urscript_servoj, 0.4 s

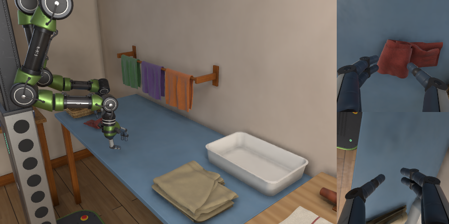R joints 16 -33 113 -6 -87 -38, 283 -243 122, 48 20 -85, 78 34 52, 34, tips 0 -26 146, 12 25 146, -12 25 146. L joints -8 -6 83 -37 -92 -64, 391 242 65, 3 0 -100, -23 97 -1, 61, tips 0 40 146, 12 -38 147, -12 -39 147. Torso joints 837. Base. Camera -291 -1441 811, 54 75 -38, 80 -59 -3
servoj([0.2770, -0.5813, 1.9800, -0.1014, -1.5128, -0.6679]) # right
rq_move(187) # right
set_thumb([0.000, -0.026, 0.146]) # right
set_index([0.012, 0.025, 0.146]) # right
set_middle([-0.012, 0.025, 0.146]) # right
servoj([-0.1463, -0.1084, 1.4551, -0.6449, -1.6026, -1.1207]) # left
rq_move(131) # left
set_thumb([0.000, 0.040, 0.146]) # left
set_index([0.012, -0.038, 0.147]) # left
set_middle([-0.012, -0.039, 0.147]) # left
set_torso([0.837])
set_base([0.000, 0.000, 0.0000])

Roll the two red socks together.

servoj([0.2776, -0.5811, 1.9798, -0.1011, -1.5126, -0.6688]) # right
rq_move(186) # right
set_index([0.012, 0.025, 0.147]) # right
servoj([-0.3537, 0.0325, 1.1784, -0.8332, -1.7672, -0.9735]) # left
rq_move(130) # left
set_index([0.012, -0.039, 0.147]) # left
set_base([0.000, 0.000, -0.0001])
